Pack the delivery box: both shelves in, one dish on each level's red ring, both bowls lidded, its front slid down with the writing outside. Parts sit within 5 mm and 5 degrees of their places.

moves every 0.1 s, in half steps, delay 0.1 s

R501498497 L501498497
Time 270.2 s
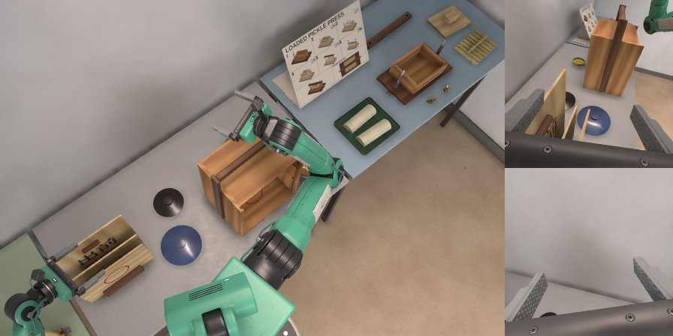C567 R485792419425534556553482583110e568856397 L385843323561536571575502434110e365877210

R506502501
R512510509501498497500
R524524523502498496500
R536540539505496492500
R551556556505496490500
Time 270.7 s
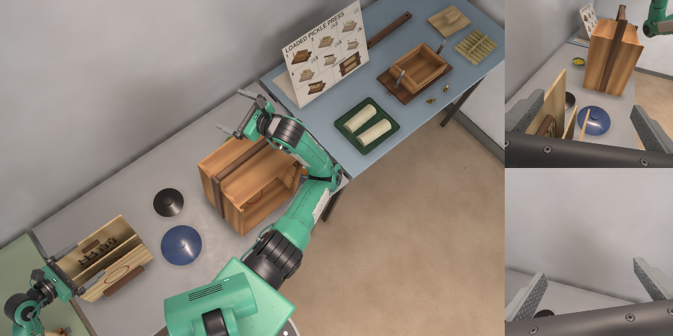C567 R489797424425536555551479583110e566864394 L385843323561536570575502434110e365877210

R561568568506494487500
R568576576507494484500
R569576577507494484500
R570576579508494486500
R569576577508494486494
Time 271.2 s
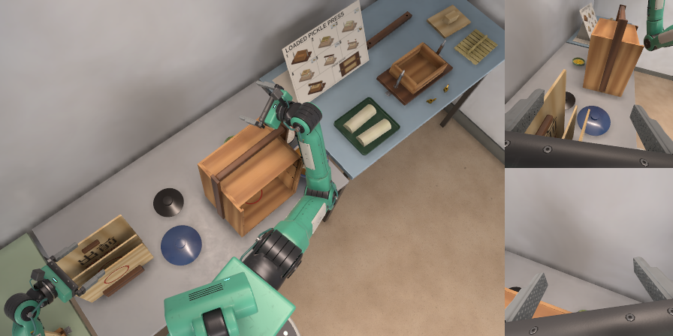C567 R506817444426542553543469585110e565878382 L385843323561536570575502434110e365877210

R572578571507494484500
R574578560507494481482
R581578540509494476500
R584576514510492470477
R588576491511492465500e528516454
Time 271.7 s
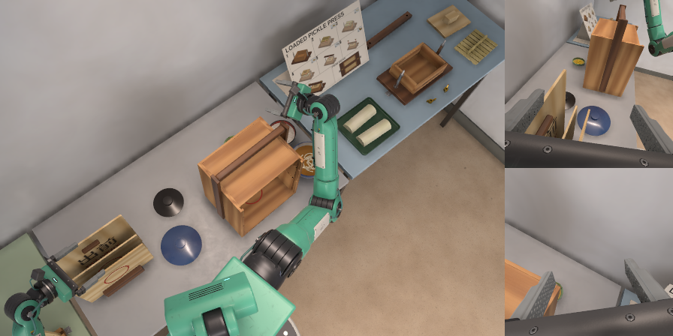C567 R526838458431552551530456585067e571883373 L385843323561536570575502434110e365877210

R593578476512492462478
R596582465512492462500
R593582460510492463490
R584586453508492463500
R573588446507492465500e521526416
